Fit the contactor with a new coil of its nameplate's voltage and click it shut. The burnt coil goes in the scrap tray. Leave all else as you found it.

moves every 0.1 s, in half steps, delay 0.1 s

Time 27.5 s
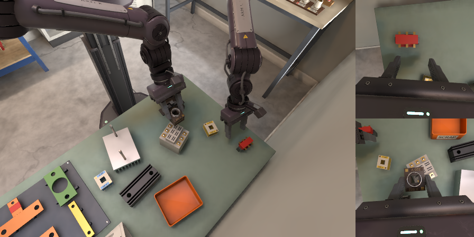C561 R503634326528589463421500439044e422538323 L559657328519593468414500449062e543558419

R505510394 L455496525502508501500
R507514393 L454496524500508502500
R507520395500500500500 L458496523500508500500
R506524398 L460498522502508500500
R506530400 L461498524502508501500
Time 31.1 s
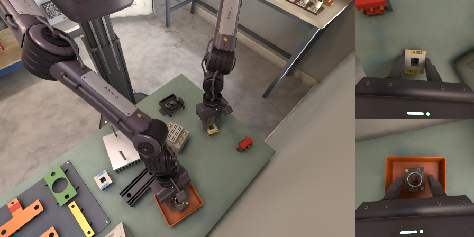C561 R507665266528588462420499440058e431568331 L540666336513594468408500462044e544562421

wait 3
R493496506
hold
R493496504
hold
hold
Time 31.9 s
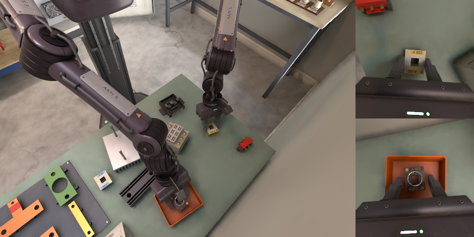C561 R507665267528588462420499440058e431568331 L540666336513594468408500461044e544562421

L498480500
L495460503
L481444513500498500500
L463440527500494500500
L443450543500490500500
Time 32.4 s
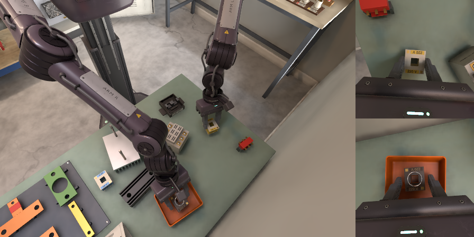C561 R507665267528588462420499440058e431568330 L538659337513594468408500461044e546558424

L428462551500488500500
L421474554500486500500
L419482555500484500500e499498494
L417494557500486500500e492500483
L419500555500486500500
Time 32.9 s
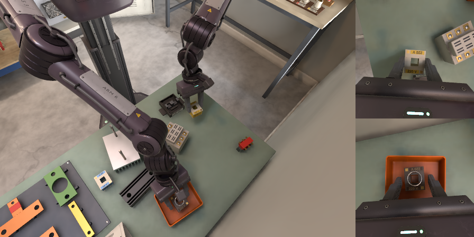C561 R507665267528588462420499440058e431568331 L517649352517594470414499449044e547555427

L422508552502486500500
L431512548502488500500
L447516538500490502500
R495496503 L464514523500494502500
L482508513
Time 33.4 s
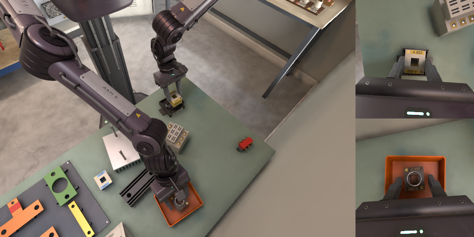C561 R507665267528588462420499440058e431568331 L500653364520594472420499440044e544560420

hold
hold
hold
R497494503 L500508502
R498490500 L502516501500498498500
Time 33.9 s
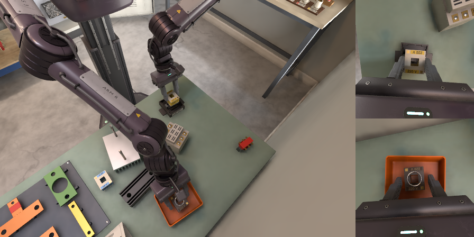C561 R507664267528588462420499440058e431568331 L499654365520594473420499440044e544561420

R498488500 L500516502
R498488500 L498514500
R498488500 L498512500
R499488502 L498510500
hold
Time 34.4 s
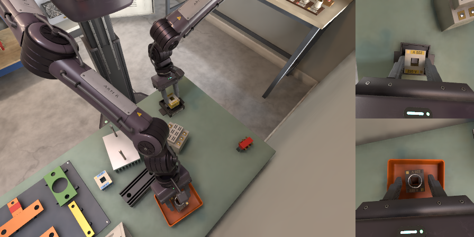C561 R508662266528588462420499440058e432567331 L499658365521594473421500439044e543563420

L497500503
R493498504
hold
hold
L498506500
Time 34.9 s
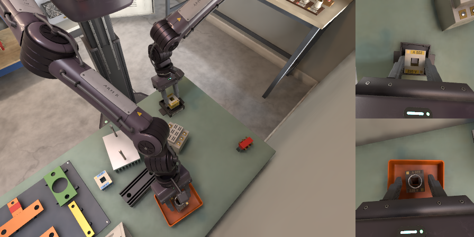C561 R508662265528588462420499440058e432567331 L499659365521594473421500439044e543564420

R495496503500500498470 L498512500500500500518
L499512502
L499506502
hold
hold
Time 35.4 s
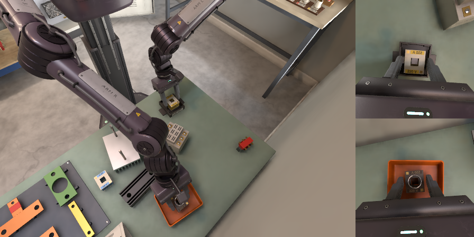C561 R508662265528588462420500440043e431566330 L499662365521594473421500439061e543565420

R495498505
hold
hold
L498500500
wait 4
R495478503 L499484502
R495456505 L502470501500500500524
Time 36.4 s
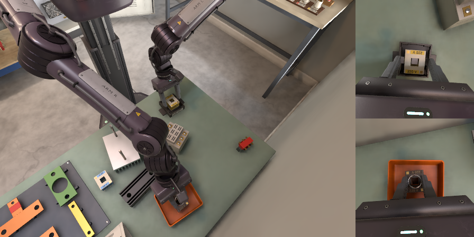C561 R508662265528588462420500440030e431566330 L499662365521594473421500439062e543565420

R495436503 L515472494
R495428512 L531480482
R494428534500496500500 L549486472
R494436561500492502500 L558492467498502500500e509480518
R491446580500492502500 L563496464
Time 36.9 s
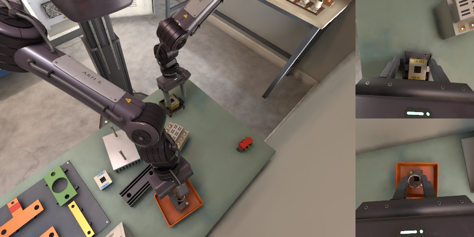C561 R507644271529588463421500438030e422549322 L508656360521594473421500439080e546560424

R490456593500490500500 L565498463
R490470601500488500500 L565500462498500499500
R490480603502488500500 L565500462
R490490603502488500500 L565500462
R491496605500486500500 L565500462500502498500
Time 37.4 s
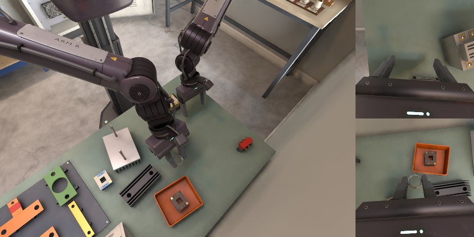C561 R505635294532588465427500431030e414542319 L524656350521594471420499440086e547558427

R491500605500486500500 L565500462
R491504605500488500500 L564500460
R489508608500488500500 L564500460
R489512606500488502500 L565500462498500499500e490496476
R490516603500488502500 L565500462
